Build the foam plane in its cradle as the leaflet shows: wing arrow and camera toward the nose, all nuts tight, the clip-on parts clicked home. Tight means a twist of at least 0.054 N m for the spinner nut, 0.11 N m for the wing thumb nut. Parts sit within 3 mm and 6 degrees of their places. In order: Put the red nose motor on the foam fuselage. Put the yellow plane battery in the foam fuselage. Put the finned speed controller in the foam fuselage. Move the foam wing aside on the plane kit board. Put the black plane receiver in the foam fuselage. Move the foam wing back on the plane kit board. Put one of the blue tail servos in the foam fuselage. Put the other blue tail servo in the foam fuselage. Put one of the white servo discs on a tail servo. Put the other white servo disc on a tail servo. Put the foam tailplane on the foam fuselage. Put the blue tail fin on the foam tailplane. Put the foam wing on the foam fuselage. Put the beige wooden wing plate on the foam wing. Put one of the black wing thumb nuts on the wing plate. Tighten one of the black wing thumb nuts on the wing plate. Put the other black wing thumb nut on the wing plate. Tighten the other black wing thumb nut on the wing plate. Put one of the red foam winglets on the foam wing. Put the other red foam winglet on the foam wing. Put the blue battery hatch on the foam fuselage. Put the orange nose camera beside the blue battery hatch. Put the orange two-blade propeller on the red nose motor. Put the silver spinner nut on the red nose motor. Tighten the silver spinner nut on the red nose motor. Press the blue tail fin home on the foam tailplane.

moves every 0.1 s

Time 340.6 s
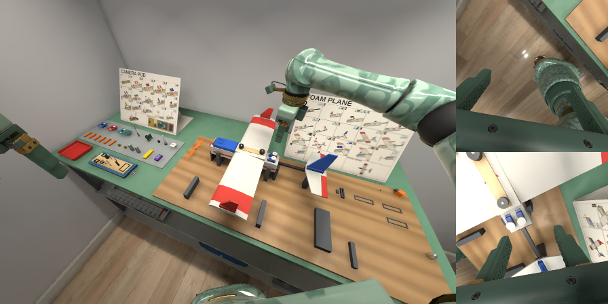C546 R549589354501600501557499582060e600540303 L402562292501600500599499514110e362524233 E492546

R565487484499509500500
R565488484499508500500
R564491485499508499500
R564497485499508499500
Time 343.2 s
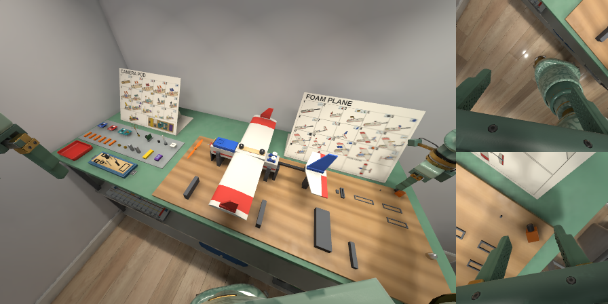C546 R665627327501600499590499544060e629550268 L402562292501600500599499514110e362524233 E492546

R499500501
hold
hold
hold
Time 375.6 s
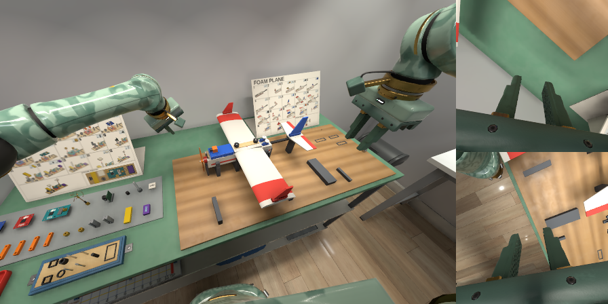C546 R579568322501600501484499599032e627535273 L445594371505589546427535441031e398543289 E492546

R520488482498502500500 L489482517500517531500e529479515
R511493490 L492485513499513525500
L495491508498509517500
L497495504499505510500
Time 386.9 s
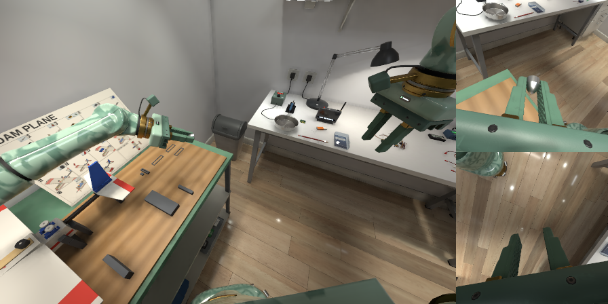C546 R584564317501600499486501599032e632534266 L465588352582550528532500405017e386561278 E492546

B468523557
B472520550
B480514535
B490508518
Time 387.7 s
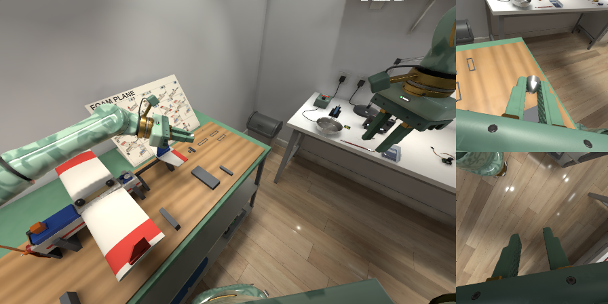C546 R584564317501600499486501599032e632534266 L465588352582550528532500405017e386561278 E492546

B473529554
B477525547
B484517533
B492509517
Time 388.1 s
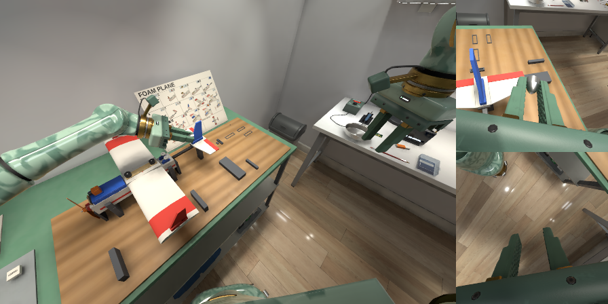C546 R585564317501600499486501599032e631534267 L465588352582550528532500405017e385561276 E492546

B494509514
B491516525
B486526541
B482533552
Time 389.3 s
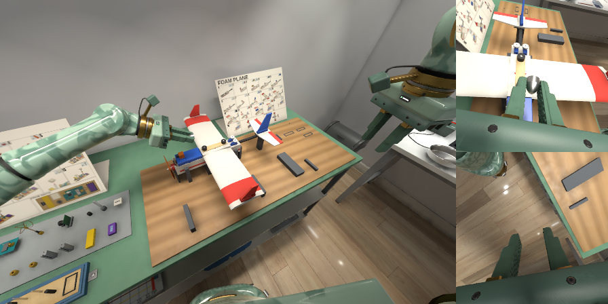C546 R584565317500600499486501599032e632534265 L465588351582550527532500405017e386560277 E492546

B488538556
B489534551
B492526539
B496514521
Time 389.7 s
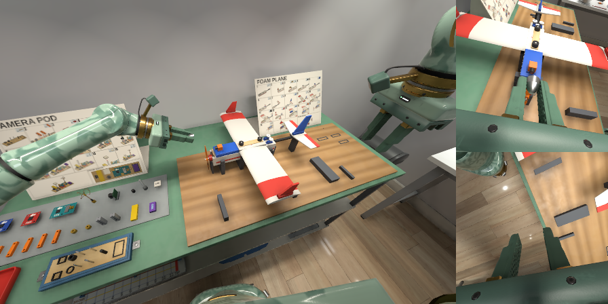C546 R585564317501600499486501599032e631534267 L465588352582550528532500405017e385561276 E492546

hold
hold
hold
hold
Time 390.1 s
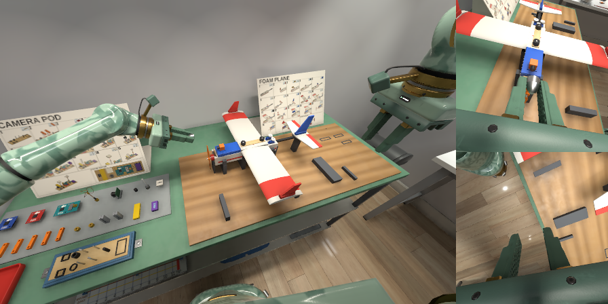C546 R584564317501600499486501599032e629534267 L465588352582550528532500405017e383561274 E492546

L499506500
L501515501
L502528502
L501538502
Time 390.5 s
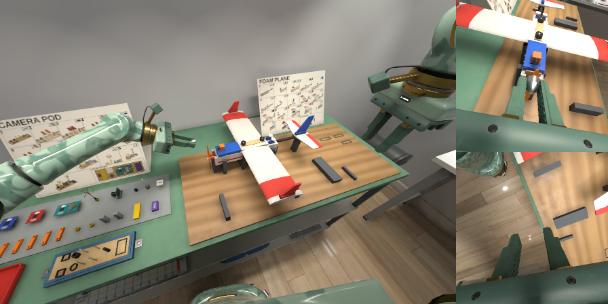C546 R584564317501600499486501599032e629534267 L465597352582550527532500405017e385564274 E492546

L500543502
L500542502500500500500
L501533502
L501521502e507508501
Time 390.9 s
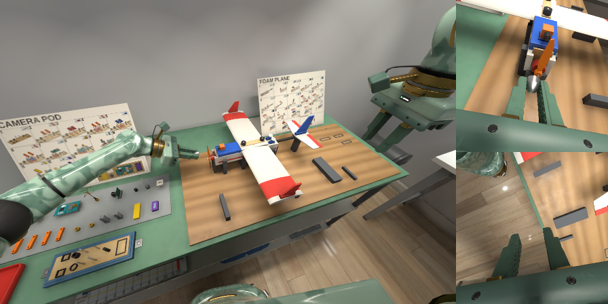C546 R584564317501600499486501599032e629534267 L466612353582550527531500405017e390574274 E492546

L500510500
hold
hold
L500500500
R499500500
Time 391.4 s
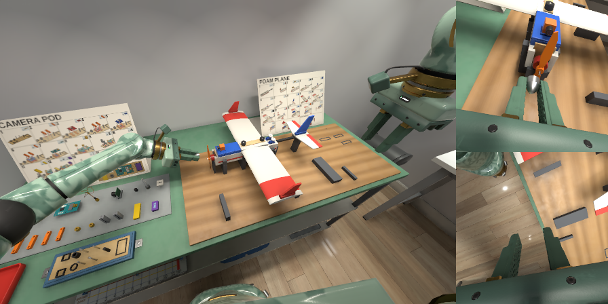C546 R584564317501600499486501599032e629534267 L466614353582550527531500405017e391574274 E492546

R496503504 L502501499
R490507510500499500500 L504503498
R482512519500498500500 L506507497
R474518527500497500500 L508510496
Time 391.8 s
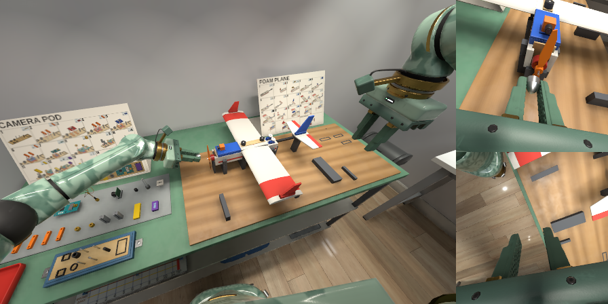C546 R580567322501600499484501599032e627534272 L467616353582550527531500405017e391575274 E492546

R466523535500497500500 L510510496500500499500
R461526540501497500500 L510507498
R459528542501496500500 L508504500
R459528542501496501500 L506501500
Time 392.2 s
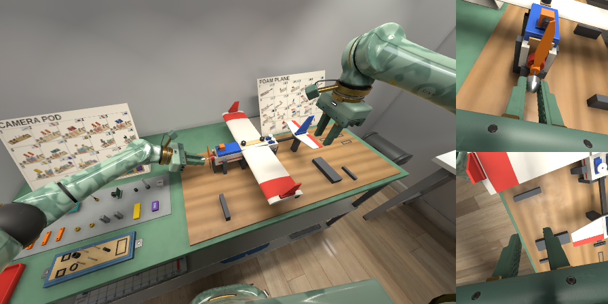C546 R565578338502600498480502598032e616538290 L471619352583549527531500405017e393578274 E492546

R459528542501496501500 L506500500
R460528542502496500500 L505499501
R459528543502496500500 L505499501
R460527542502496501500 L504499501
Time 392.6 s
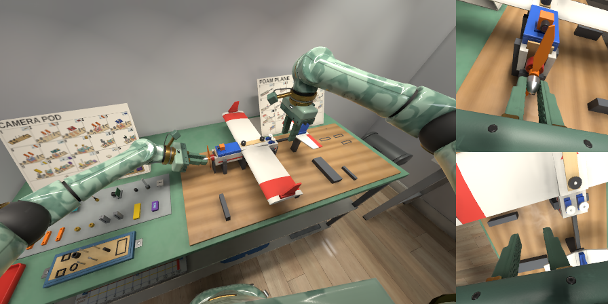C546 R550589353502600498475502597032e597545305 L473619352583549527531500405017e395578275 E492546

R464524537502497501500
R469521531502497500500
R477515523 L501499499
R486509515
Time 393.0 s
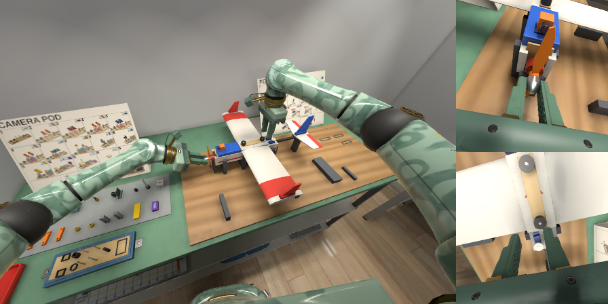C546 R535600369501600499470502595032e579550312 L474619353582550527532500405017e395578275 E492546

R494504508
hold
hold
R500499499
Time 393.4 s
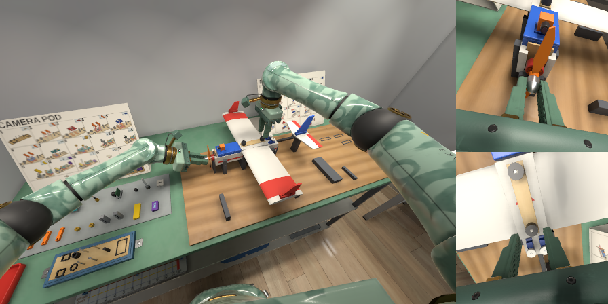C546 R534601371501600500470501595032e576551313 L474619353582550527532500405017e395578275 E492546

R500499499500499500500
hold
hold
L500499498
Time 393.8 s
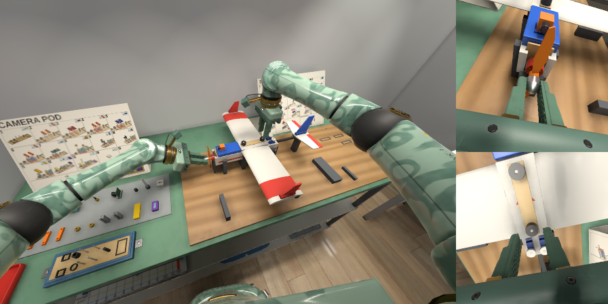C546 R534601371501600500469501595032e576551313 L474619353582550527532500405017e395578275 E492546

hold
hold
L501500499
hold
hold
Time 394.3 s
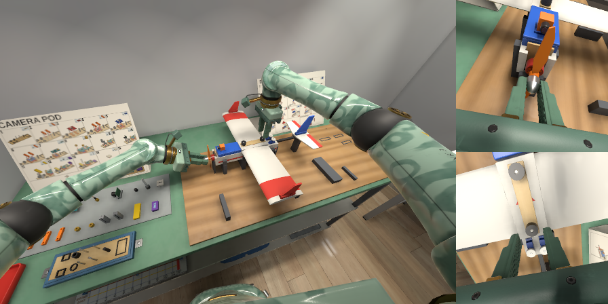C546 R534601371501600500469501595032e576551313 L474619353582549528532500405017e395578275 E492546

L502499499
hold
hold
R501503499 L501499499507500502500
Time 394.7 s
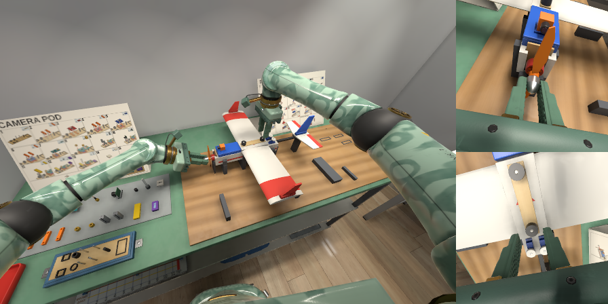C546 R534601371501600500469501595032e576551313 L474619353582550528532501405017e395578275 E492546

R501506499 L501499500515500505500
R500510499 L501499500524500507500e490503490
R500512500 L501499500530501509500
R500514500 L501499501534501510500
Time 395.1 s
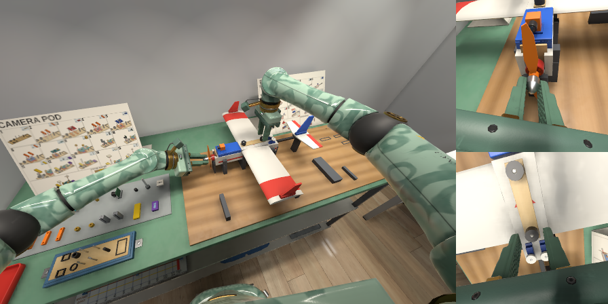C546 R534606371501600499469501595032e576553313 L474619353576546546530538413017e392579271 E492546

R500512500 L501498501534500511500
R501507499 L501497500534500511500
L501497500534500510500
L501497500528500508500
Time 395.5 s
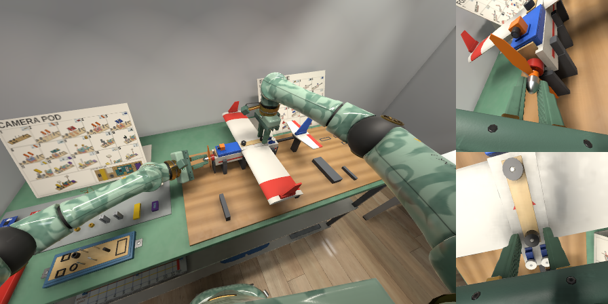C546 R534608371501600500469501595032e576555313 L473619354570531565520578441017e390585265 E492546

L501497499521500506500
L502497499511500503500
hold
hold
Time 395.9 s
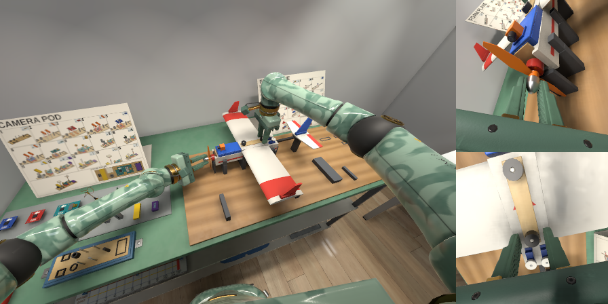C546 R534608371501600500469501595032e576555312 L474619354568525569516586452017e392590261 E492546

hold
hold
hold
R500499499
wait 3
R500499499500500501482
hold
R501500499
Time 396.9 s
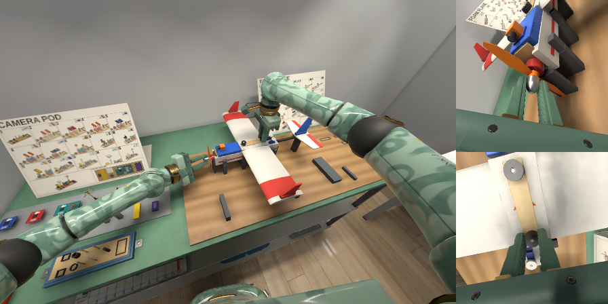C546 R534608371501600500469501595018e576555312 L474619354568525569516586452017e392590261 E492546

hold
hold
R501502500500500500494
hold
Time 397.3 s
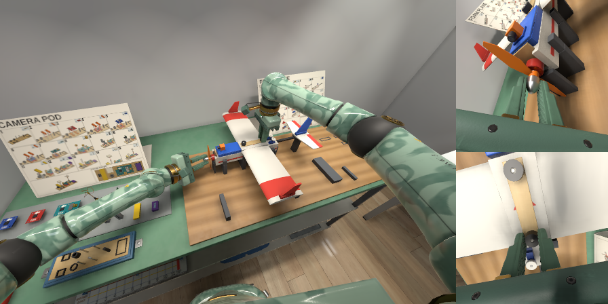C546 R534608371501600499469501595018e576555313 L474619354568525569516586452017e392590261 E492546

R501503499
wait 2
L501498499
L500498499
L499499499
hold
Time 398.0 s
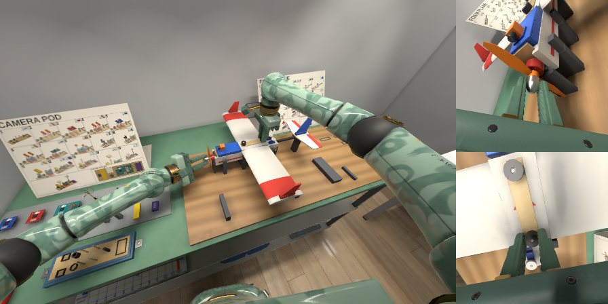C546 R534608371500600500469500595018e576555313 L473619354568525568516586452017e392589261 E492546

hold
L499498499501500500512
hold
hold
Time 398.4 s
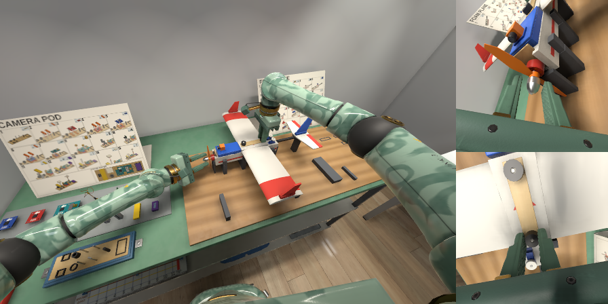C546 R534608371500600500469500595018e576555313 L473618354568524569516587453029e391589261 E492546

hold
L500500500
Le501503498
L500499500e505510493
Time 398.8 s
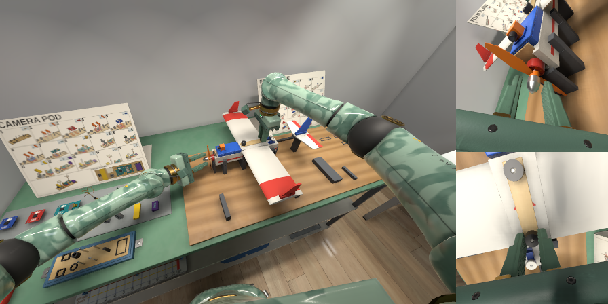C546 R534608371500600500469500595018e576555313 L473618354568524569516587453029e391589261 E492546

Le510518488
L500499500e515523485
Le520526483
L500499501e525527482
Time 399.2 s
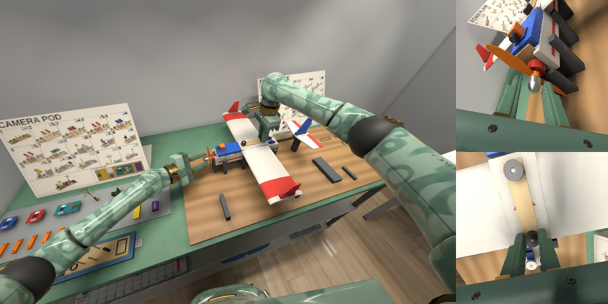C546 R534608371500600500469500595018e576555313 L473618353569525568516587453029e397598255 E492546

L500499501e529526483
L500499501e533525484
Le537523485
L500500501e541521487
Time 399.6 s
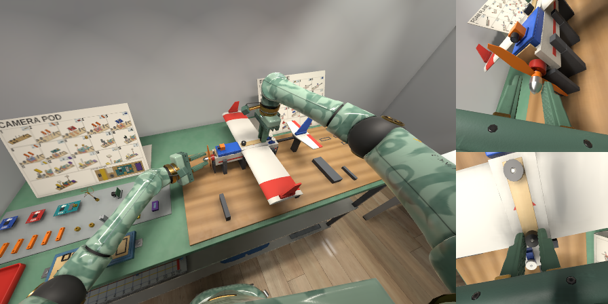C546 R534608371500600500469500595018e576555313 L473618354569524568516586452029e411609249 E492546

L499499501e544517489
L499499501500499501500e546514491
Le548510494
L500500501499499500500e546505497
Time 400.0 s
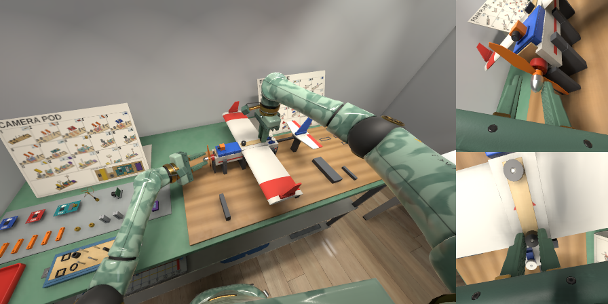C546 R534608371500600500469500595018e576555313 L473618353569525568516586452029e430615245 E492546

L500500500493501494500e527500504
L501500499485504486500
L501500499474507478500
L500499499464509473500
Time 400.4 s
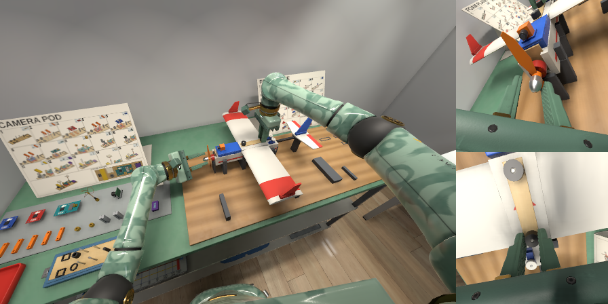C546 R534608371500600500469500595018e576555313 L473618353579524556531564429029e434613249 E492546

L500498498458509472500
L500498498455507474500
L499499498453503477500e486486522
L499499498452500479500
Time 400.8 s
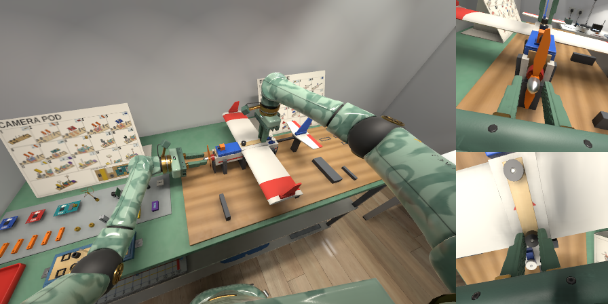C546 R534608371500600500469500595018e576555313 L473618352591521535537493407029e425607260 E492546

L500500499451496481500
L500500500451492483500
L501499499451490484500
L501499499451490484500
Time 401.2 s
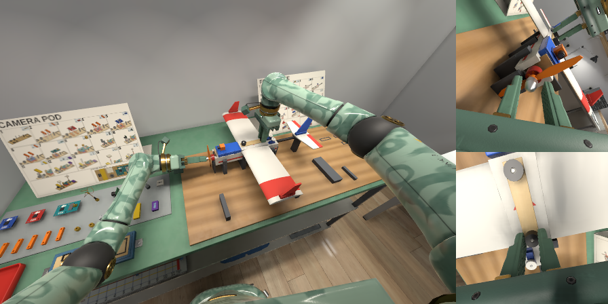C546 R534608371500600500469500595018e576555313 L473618352593521531536427442029e421605263 E492546

L500500500451490483500
L500500500451489484500
L501500500451489484500
L500500499451490484500
